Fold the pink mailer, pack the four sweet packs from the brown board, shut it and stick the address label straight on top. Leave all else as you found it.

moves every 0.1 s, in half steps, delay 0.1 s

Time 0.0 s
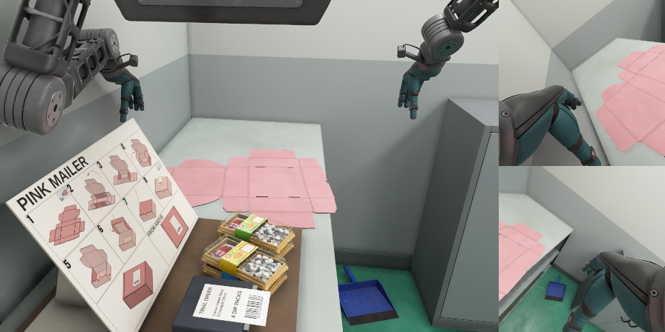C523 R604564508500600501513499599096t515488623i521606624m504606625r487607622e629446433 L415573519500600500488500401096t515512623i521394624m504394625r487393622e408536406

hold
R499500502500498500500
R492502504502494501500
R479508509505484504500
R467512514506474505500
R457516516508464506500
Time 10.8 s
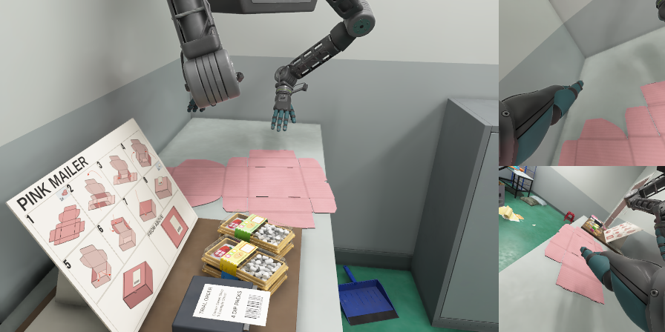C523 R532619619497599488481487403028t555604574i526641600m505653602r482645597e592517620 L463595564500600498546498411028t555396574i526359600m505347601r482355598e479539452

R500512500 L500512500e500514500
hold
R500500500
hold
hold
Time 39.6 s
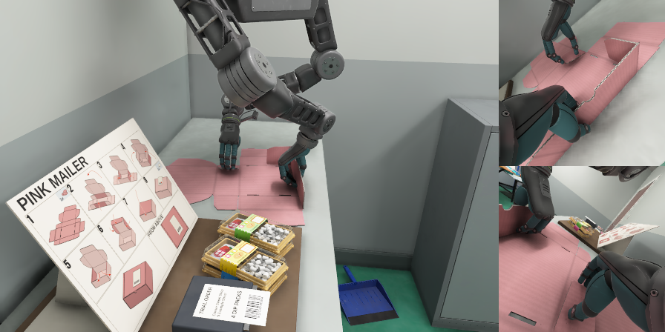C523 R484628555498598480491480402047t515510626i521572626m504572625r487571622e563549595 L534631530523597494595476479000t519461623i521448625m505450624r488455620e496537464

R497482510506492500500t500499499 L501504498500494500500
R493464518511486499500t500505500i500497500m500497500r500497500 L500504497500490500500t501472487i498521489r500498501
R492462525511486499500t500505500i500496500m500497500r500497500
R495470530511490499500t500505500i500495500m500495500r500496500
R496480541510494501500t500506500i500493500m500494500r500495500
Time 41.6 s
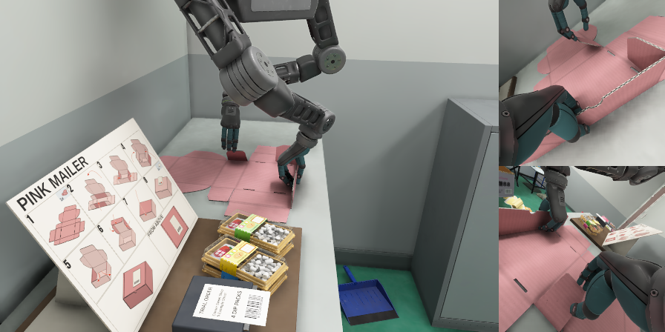C523 R484617571487599494502495400033t515516624i522567626m504563625r488558622e571543606 L534631531523597497596476486000t517461623i521449624m504448625r488449622e497537465

L502504491
hold
hold
R500500500500500500500 L500500500500500500500
hold
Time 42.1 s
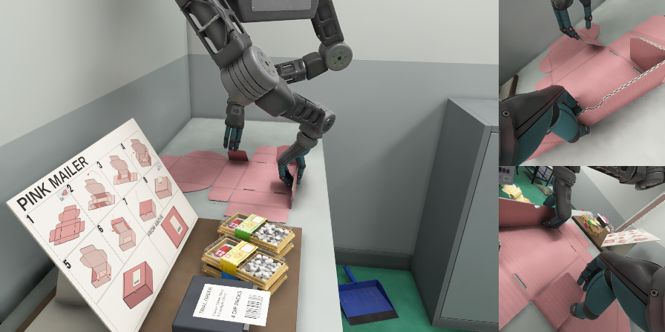C523 R484617571483598494503495400032t515516624i521565625m504562624r488558622e572542606 L534631531523597496596477486000t517462623i521449624m504448625r487448622e497537465

Rt500505500i499492499m500497500r500499500
Ri499491499m500495500
hold
Rr500499500
hold
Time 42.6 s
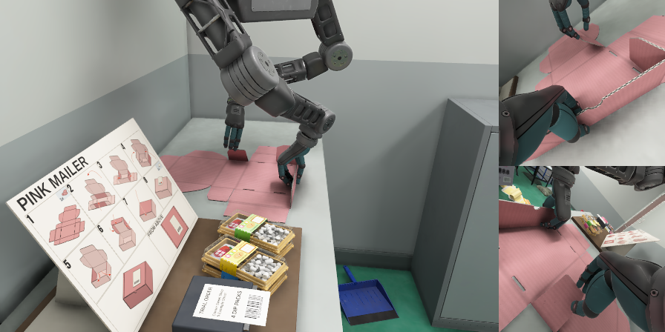C523 R484617571483598494503494400023t515521624i521560626m504557624r488556622e572542606 L534631531523597496596477486000t517462623i521449624m504448625r487448622e497537465

Lt502471485m500502499r501505498
Rr500499500
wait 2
Rr500499500
hold
R500506506502500507500 L502500494501496498500
R502508507503502518500r500499500 L506502487501492498500
R512508508502502528500 L507504482501488498500
R523506507501502535500 L507504485501488498500e498502499
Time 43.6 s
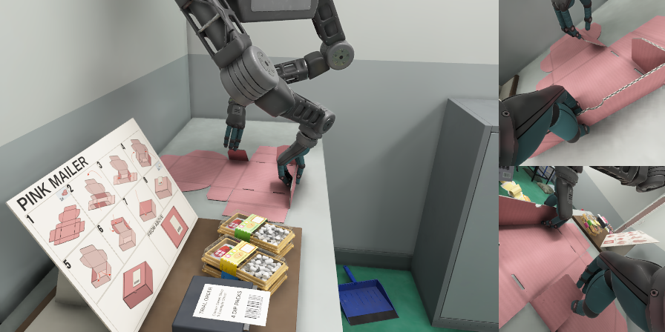C523 R485617571475597494503495400023t515521624i521561626m504557624r488554622e577539606 L533631531523597498597477489000t516461623i521449624m504447625r487447622e498536465

R532506506502502538500r500499500 L505504491500490497500e494506500
R535506506500500540500 L502504494
R539506504502500538500 Lt504469485m500502500r501506498
R544510503501500535500r500499500
R553514503501500530500t500505499i500493499m500495500
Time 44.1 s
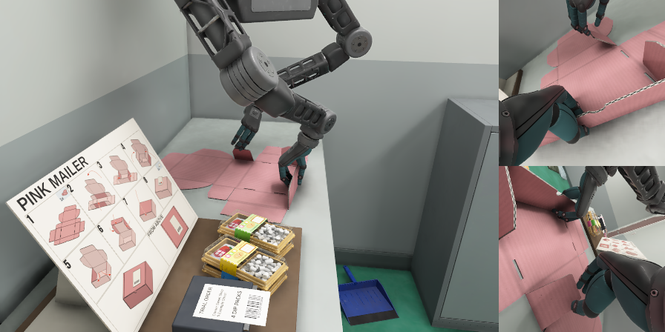C523 R492617572444583495504497400021t515521624i520557625m504557624r488553622e590528607 L534631530524597498597476493000t515463624i521452623m504447625r487445622e497537465

R557518504499500526500i501493499 Lt505468484i498516491m500501500r501507497
R550516503500500518500m500495500r500499499 Lt506467484
R530512502501500511500t500505500i500493499m500496500 Li499514492
Rt500506500i500494499m500496500 Li499513493r501508497
Rt500507499i499493498m500496499 Lt508466484i499512493
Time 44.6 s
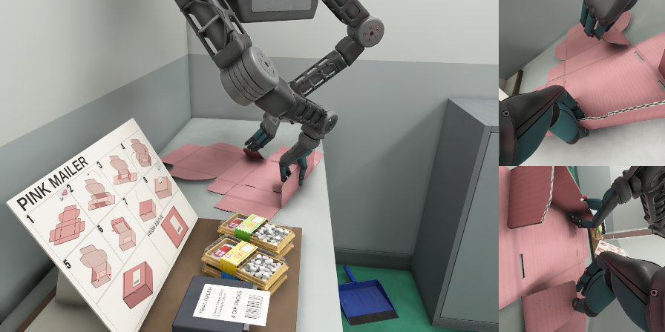C523 R501619572430571495505497400008t516527623i521550625m504550625r488552621e596523606 L535631529523597498597477492000t514465624i520454622m504447625r488442622e497537465

Rt500508499i500492498m500495499 Lr501508497
Rt501508498i499492497m500495499 Li500512493r500508497
Rt501507498i499492497m500495499 Lr500507497
Rt501508498 Lt509466483
R506490505501502496500t501507499i500495498m500501500r500501500
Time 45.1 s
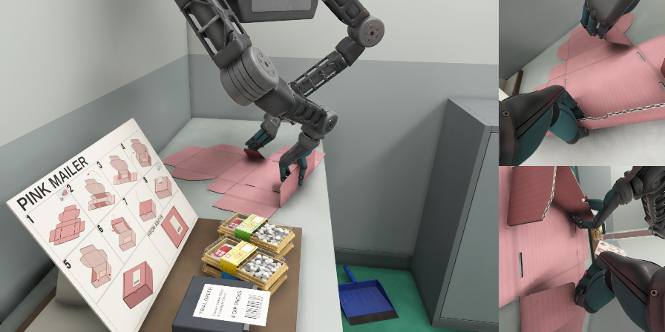C523 R501619572430571495505498400000t515535622i520546624m504543623r488552621e596523606 L535631529523597498597477492000t514464624i520454622m504446625r488441621e497537465

R508466515499504492500t500499500i501506501m500512502r500509501
R509456521496510483500t500490502i502523504m498524503r500518501 Lr501506498
R506468521494516476500t500486502i501527502m500528503r500515500
R502484520493518471500i501525500m500518500r500510500
R499492520493518468500i500512498m501509499r500507500 Lt508468484i500515492r500502500
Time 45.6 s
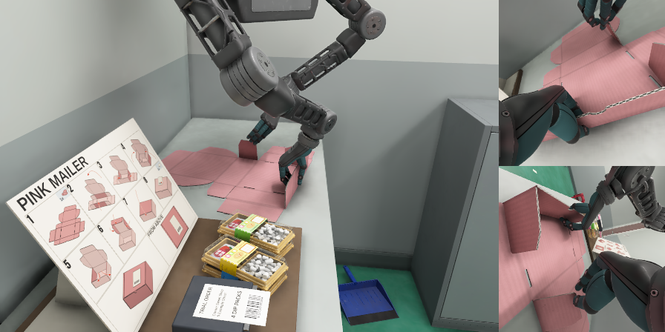C523 R503612576440580498496495400027t515525624i521565628m503568627r488568621e597516614 L534631530523597499597477493000t516462623i520451623m504446625r489445620e497537465

R497492521493520468500i500505498 L498504499500498500500i499517491
R500492521492520469500
R500492521492520469500
R500492521493520468500
R500494521493520468500 Lt507468483i498518490
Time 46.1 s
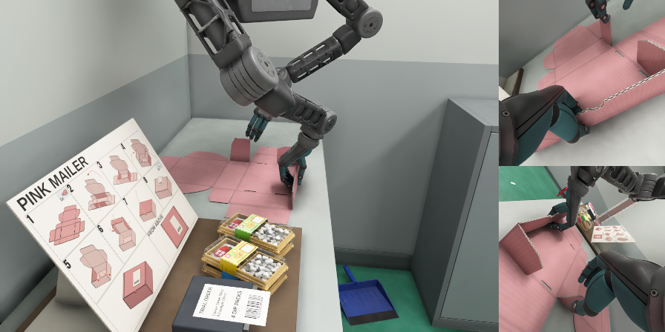C523 R504610582466594500476492403037t515521625i521573625m504573625r488573622e596516617 L534631529523597499597477494000t517462623i522451624m504447625r488445621e497537464

R499494520493520468500
R499494520493520468500
R500494521493520468500
R500494518494516474500 Li499517491r500501500
hold
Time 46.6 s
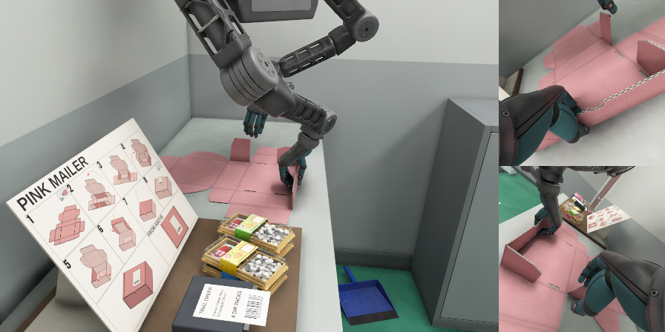C523 R505609588494600498457496410037t515521625i521573625m504573625r488573622e593519617 L534631529523597499597477494000t516462623i520451623m504447625r488445621e497537465

hold
R500500500
hold
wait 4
R472500489500486500500 Lt508464479i498520488m500504499
R444502476498470499500 Lt509461476i498522487m500505498r500502500
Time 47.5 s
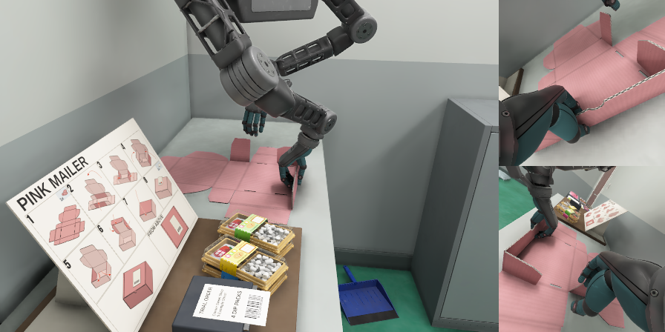C523 R505609588497600497456496410037t515521625i521573625m504573625r488573622e591522617 L534631529523597499597477494000t517462623i521451624m504447625r488445621e497537464

R427504472500464500500
R435506474500466500500t500506500i500496501m500495500r500495500 Lt509460475
R462516483500480500500 L498506499r500502500
R485526493i500495500m500495500r500495500 L498510499
R501532496t500504499m500499500 L501512498
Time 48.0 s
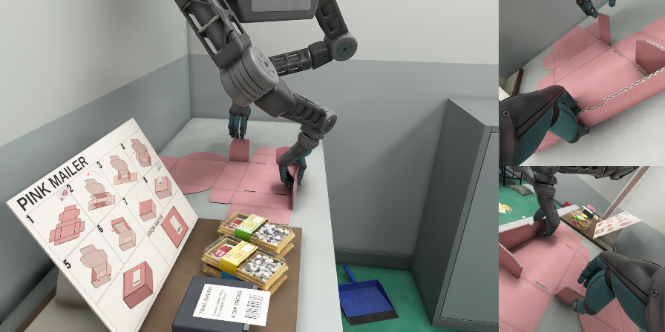C523 R490611582498600496480496402029t515526625i521570626m504569625r488569622e576536615 L534631530523597499597477494000t517462623i520451623m504447625r488446621e497537465

R501532498500500500500t500501500i500498500m500499500 L500514497e489510509
R501532498i500499500m500499500 L500516497e484514513
R498530499 L498518499t504464480i499517491m501509494r500505498e487514512
R498518499 Le492510509
hold
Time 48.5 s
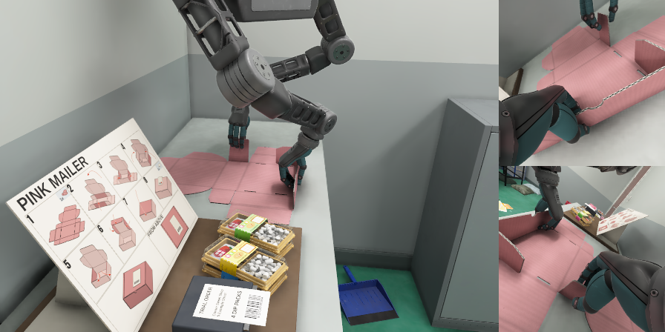C523 R491620581499600496480496402025t515527625i521567625m504567625r488568622e574538613 L534631530523597499597477494000t516462623i520451623m504448624r488447621e495539466

hold
Rt500506500i500495500m500495500r500495500
hold
Rt500506500i500495500m500495500r500495500
Rt500506500i500494500m500495500r500495500
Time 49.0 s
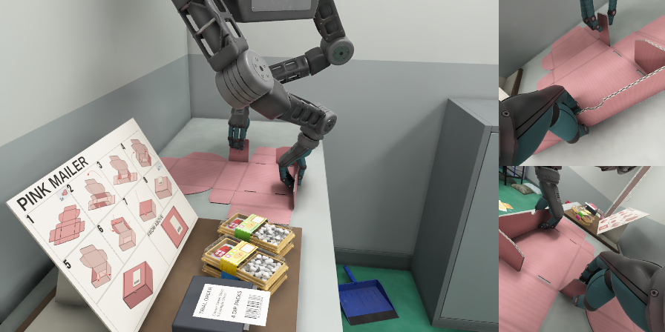C523 R490620581498600496480496402015t515532625i521562625m504562625r488563622e574538613 L534631530523597499597477494000t516462623i520451623m504448624r487447621e495539466

Rt500505500i500495500m500495500r500495500
Rt499505500i500494500m500495500r500495500
Rt499506500i500494500m500495500r500495500
Rt500506500i500494500m500495500r500495500
Ri500495500m500495500r500495500
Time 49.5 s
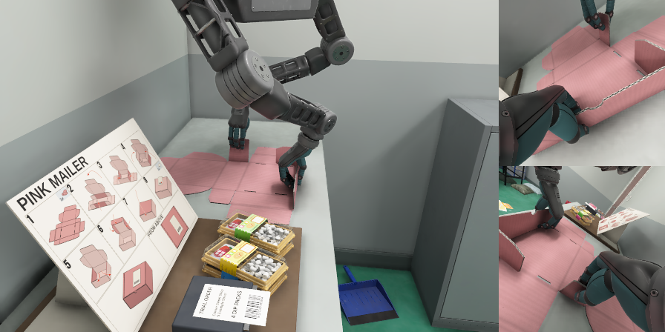C523 R491620581498600496480496402001t515539625i521555626m504555626r488555622e574538613 L534631530523597499597477494000t516462623i520451623m504448624r487447621e495539466

Rt501510497i499495498m500498499r500493500
Rt503526488i499487493m500495496r500494499
R502500501t505539478i498480489m501491494r501494497
Rt506541475i498479488m501490494r502492496
R500498503t506540476i497478489m501490495
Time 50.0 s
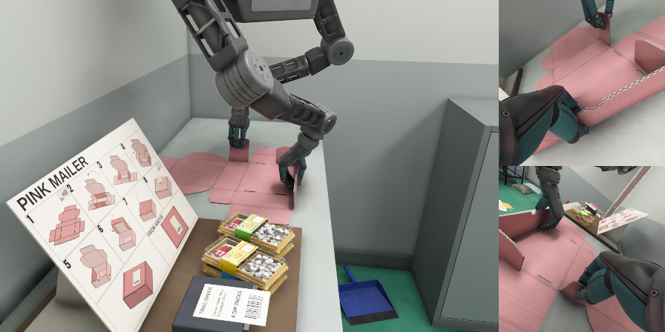C523 R491620581498600496480496402000t515541625i522553625m505554625r487553622e574538613 L534631530523597500597477494000t516462623i520451623m504448624r487447621e495539466

Rt506539477r501493497 L498518496
hold
Rr501492496
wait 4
R500498503
hold
hold
R499498502
hold
R500498500502500501500
R507498498502500513500 L497518497500498500500
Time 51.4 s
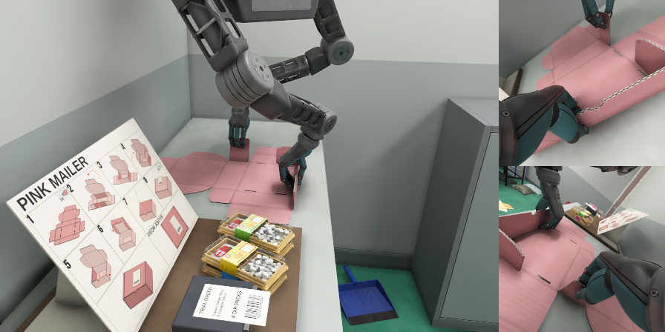C523 R491620581498600496480496402000t515541624i522553625m505554625r487553622e574538613 L534631530523597500597477494000t516462623i520451623m504448623r487447621e495539466

R512496495504498527500 L497518497500496500500
R516496493506498534500 L497518497497494500500
R516496493507498535500 L497518497497494500500
R519496493507500535500 L495520496500494500500
R524498494507500535500 L495520496500494500500e492510512
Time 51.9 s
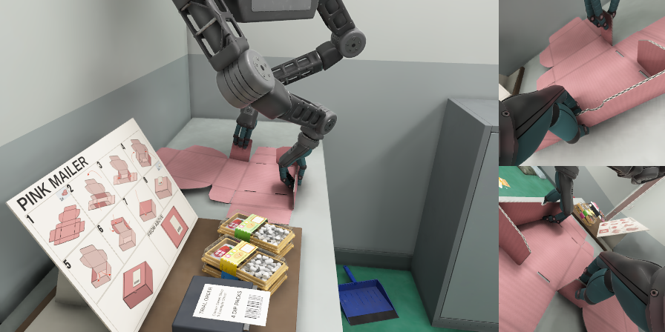C523 R494618580471596501483496401000t515542624i522553625m505554625r487553622e586530613 L534631530523597500597477497000t515462623i520452623m504448623r487447621e495539466

R528498495507500535500 Le491510513
R529498493507500535500
R533500492504500535500r502491495
R535502493504498535500
R542506494506498534500e537474463
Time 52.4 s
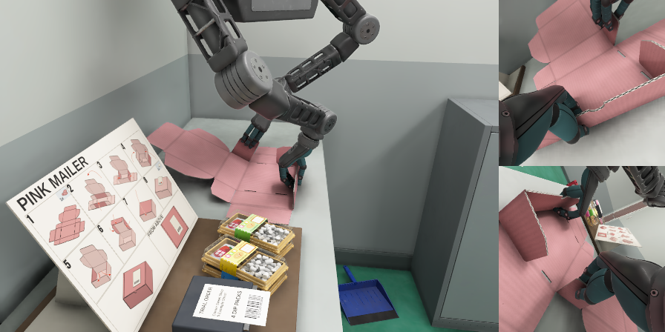C523 R500618579442582506485497401000t515542624i522553625m505554625r488553622e595519614 L534631530523597501597477498000t515463623i520452623m504448623r487447621e494540467

R545510491507500532500e540482434
R533508492503502521500t505538478i497477488r501493496e527490447
R514504496
R503502497500500503500
hold
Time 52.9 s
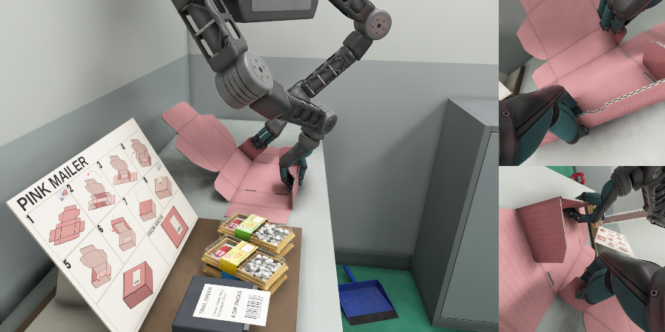C523 R506619578431572509485499401000t515542624i521553626m505554625r488553621e600517604 L535631530524597500597476498000t515463623i520453623m504448623r487446621e494540467

hold
R520510498497506500500
R537520497497510500500t504532483i498481491m500492496r500494497
R548532493t504528486i499483492m500494497r500495498
R545540491t504525489i498486494m500495498r500497499
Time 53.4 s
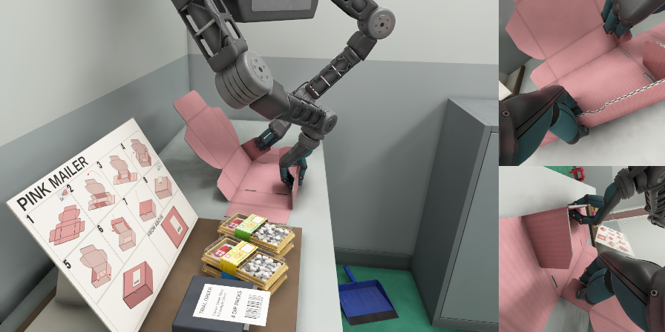C523 R511621578430570512482498402000t514541624i522553625m505553624r488552620e602516598 L535631530524597500597476498000t515463623i520453622m504448623r487446621e494540467

R541544492498502496500t505524490i498488494m500497499r500499500
R532544493t506522491i501489495m500498499
R520540496498504496500t507521492i501490496m500498500
R507536498495506496500t507520492
R504534498495506496500t506519493m500496499r500499500
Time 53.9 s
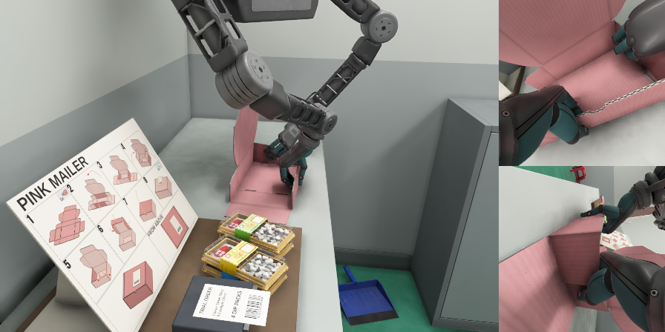C523 R518629576430570513480497402000t509541624i521553625m504554625r487555621e602519591 L535631530524597500597477498000t515463623i520453623m504448623r487446621e494540467

R504538498r500499500
R501534498t510517494
R501530498498502496500
hold
R500528500t512517495i500491497
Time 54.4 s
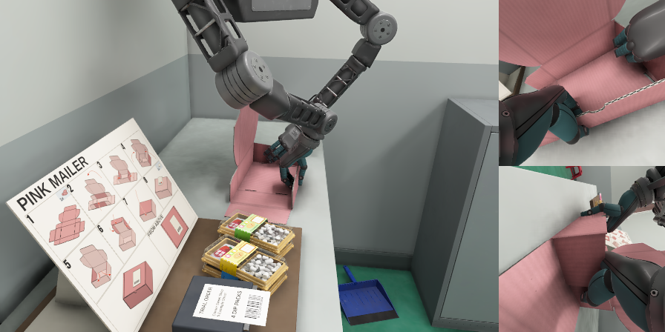C523 R518631576431572513477495403000t504541623i521552625m504554625r487556621e601520590 L535631530524597500597476498000t515463623i520453622m504448623r487446621e494540467

hold
hold
hold
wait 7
L491506498t504473488i499511494m500506497r501503499
L491496498t501492498i500503499m500502500r500501500
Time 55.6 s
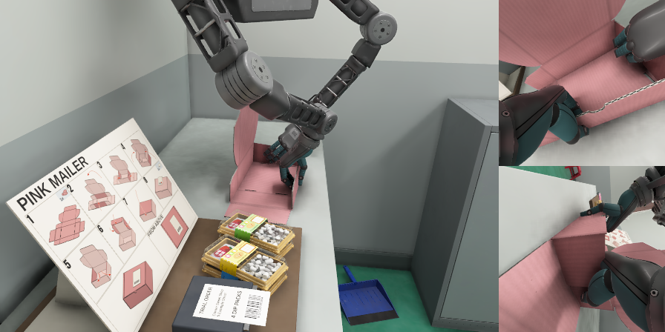C523 R518631576432572513477495403000t503541623i521552626m504554625r487556622e601520591 L535631529524597500597476498000t515463624i521453623m504448623r487446621e494540466

L491496498t500501500i499499500m500499500r500499500
Lt499503499i497496500m500496499r500496500
L494498500t500504499i499494500m500494500r500492500
L496498499500498500500t500505500i500487502m500490502r500490500
Lt500505500i500488502m500492502
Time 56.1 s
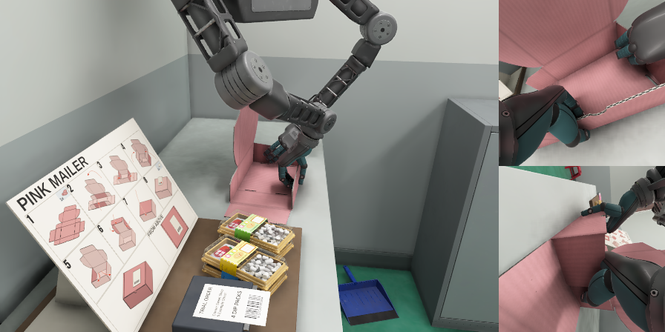C523 R518631576432572513477495403000t503541623i521552626m504554625r487556622e601520590 L534630530523597501597477499011t514470624i521446623m504442624r487439621e494539466

Li500490502m500494501
Lt501500500
hold
L498502496m500499500
L498502493
Li500499500
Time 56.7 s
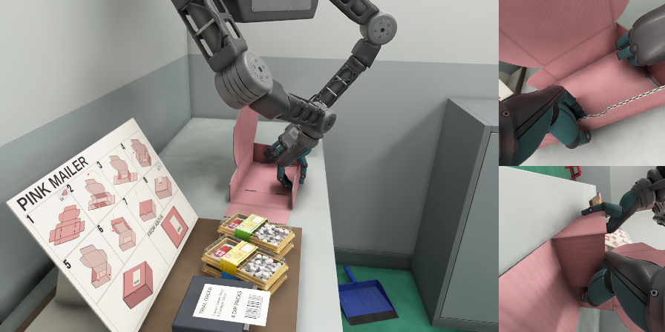C523 R518631576432572513477495403000t503541623i521552626m504554625r487556622e601520590 L534630530523597501597477499021t515472624i521436625m504436625r487435621e494539465

hold
hold
R500526500510498498500t514526490i498486494m500493497r501496499 L504458498499512502500
R500524500515498497500t516537480i498479488m501489494r501495498 L508414496500522503500
R498524499513500498500t516538479i498478488 L511396493500528503500
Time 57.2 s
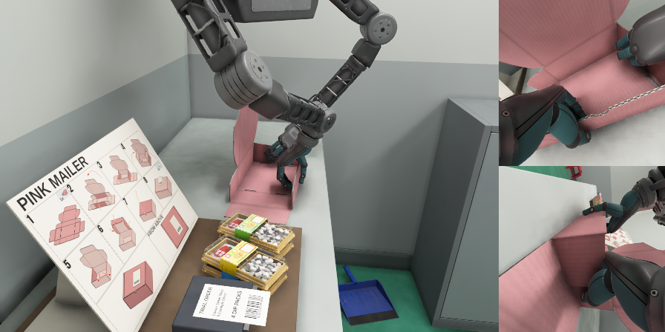C523 R518631576433572515478499403000t503542623i520553626m504554625r487556622e602519591 L534624529523597499597477494021t515472624i521435625m504435625r487435621e494538461

R498524499i499477488r501495498 L510406488500528503500
L521444463500532500500e481492463
L531486429500534500500e471494463
R500524500503500500500 L535510412500534500500e471494463
L538512409498534499500
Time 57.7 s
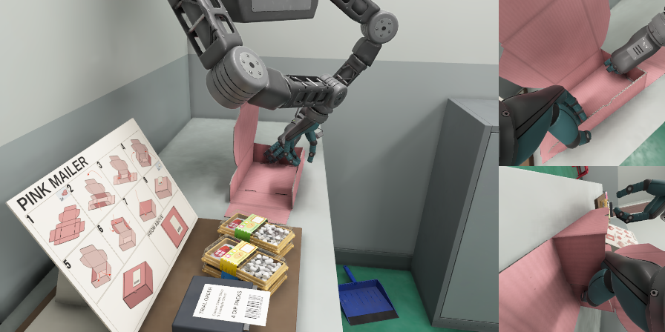C523 R518631576433572517477502403000t504542622i521553625m506554625r488555621e602519590 L540609519521598493592478467021t515472624i521435625m504435625r487435621e489535451

L538512409498534499500
L537510410498534499500
L538510412498534499500
L538512412498536499500
L538512412500536497500
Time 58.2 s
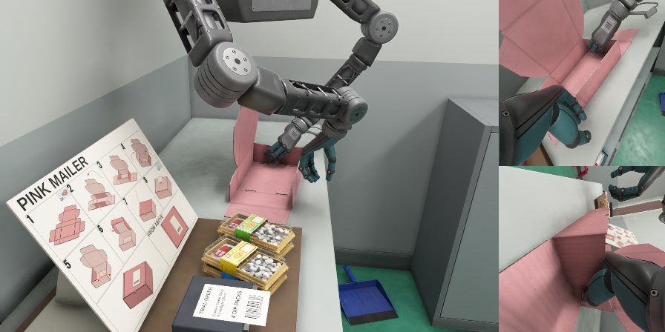C523 R518631576433572517477502403000t504542622i521553625m506554625r488555621e602519590 L551612496518597486577477440021t515472624i521435625m504435625r487435621e485532443

L537510410500534497500
L537510410498532499500e494496492
L534510416498532499500
L520506449498520499500
hold
